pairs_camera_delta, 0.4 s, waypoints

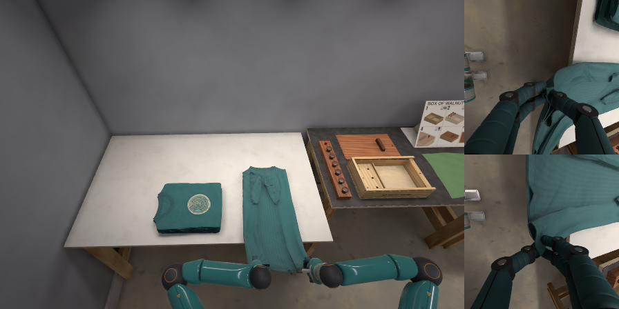R 323 482 1003, -2 35 94, -1 -94 35, 0, tips 0 -7 146, 12 6 147, -12 4 147. L 95 488 1003, 0 35 94, -1 -94 35, 0, tips 0 13 145, 12 0 147, -12 0 146. Base. Camera 1201, -1 -65 -76

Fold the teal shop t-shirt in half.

R: position x=+1 y=+6 z=-25 rotation rx=-3.8 ry=+0.2 rz=-0.1 thumb thumb_x=+0 thumb_y=+33 thumb_z=-23 index index_x=+0 index_y=-27 index_z=-16 middle middle_x=+0 middle_y=-27 middle_z=-17 | L: position x=-1 y=+6 z=-25 rotation rx=-4.1 ry=-0.4 rz=-0.2 thumb thumb_x=+0 thumb_y=-31 thumb_z=-19 index index_x=+0 index_y=+25 index_z=-16 middle middle_x=+0 middle_y=+24 middle_z=-16 | base forward=+0 left=+0 turn_left=+0.0
